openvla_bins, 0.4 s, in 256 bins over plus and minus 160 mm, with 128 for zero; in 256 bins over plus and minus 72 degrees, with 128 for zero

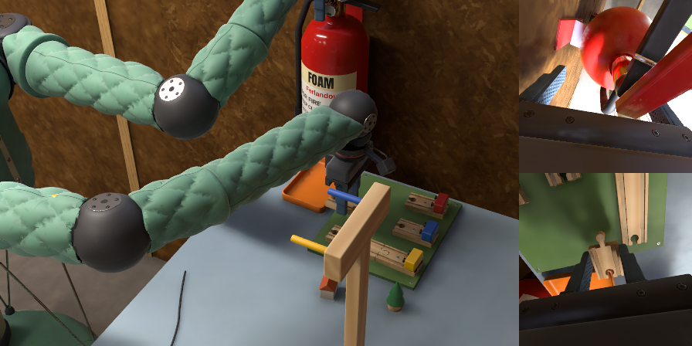R 172 55 1568, 3 77 63, -51 55 -65, 39. L 145 -361 1692, 4 77 63, -34 61 -72, 110. Camera 1109, -4 -77 -63

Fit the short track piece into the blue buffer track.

170 135 137 128 128 127 68 128 128 129 128 128 128 255
